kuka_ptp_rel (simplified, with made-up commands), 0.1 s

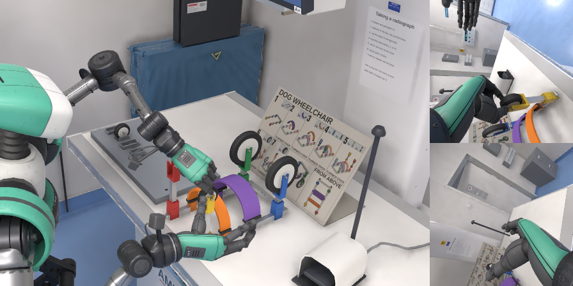R joints 11 47 22 137 -128 48 -64, 510 -249 344, 59 80 11, 80 -56 -21, 96, tips 15 -12 123, 21 106 124, 4 106 125, -13 107 122, -28 104 102. L joints 124 38 -100 117 66 -57 15, 520 12 217, 52 24 -82, -43 90 -1, 5, tips 15 -33 124, 15 -61 125, 6 -45 63, -10 -43 56, -22 -41 51. Torso joints 217. Base. Camera 276 -1116 1066, 19 83 -52, 98 -19 5

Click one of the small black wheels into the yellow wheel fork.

R: PTP_REL {A1 0.20, A2 0.07, A3 -0.27, A4 -0.18, A5 -0.10, A6 -0.04, A7 0.05}
L: PTP_REL {A1 -0.44, A2 -0.13, A3 -0.32, A4 0.06, A5 -0.83, A6 -0.09, A7 0.72}
L: GRIP(0.0)
L: SET_middle({middle_x 0.0, middle_y 0.1, middle_z -1.3})
